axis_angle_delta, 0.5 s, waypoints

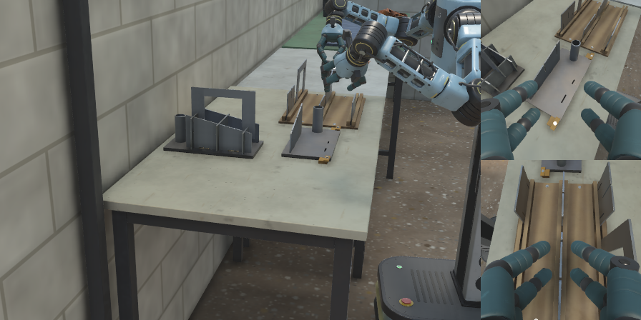R 444 -288 174, 5 59 -80, 100 -6 1, 22, tips 19 -19 131, 19 19 131, -19 19 131, -19 -19 131. L 422 337 228, 30 -71 -64, -92 -38 0, 50, tips 18 33 131, 19 -33 131, -19 -33 131, -19 33 131. Base. Camera 452 1984 597, 13 -93 -35, -99 -14 1

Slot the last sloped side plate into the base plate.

right position: -0.2 -2.7 -4.5; rotation: -0.20 0.22 -0.95 2.5; gripper: 2.2; thumb: 0.0 0.0 0.0; index: 0.0 0.0 0.0; middle: 0.0 0.0 0.0; ring: 0.0 0.0 0.0
left position: 0.9 5.6 0.0; rotation: 0.45 0.10 0.89 1.5; gripper: 5.1; thumb: 0.0 0.1 0.0; index: 0.0 -0.1 0.0; middle: 0.0 0.0 0.0; ring: 0.0 0.0 0.0
base: 0.0 0.0 0.0
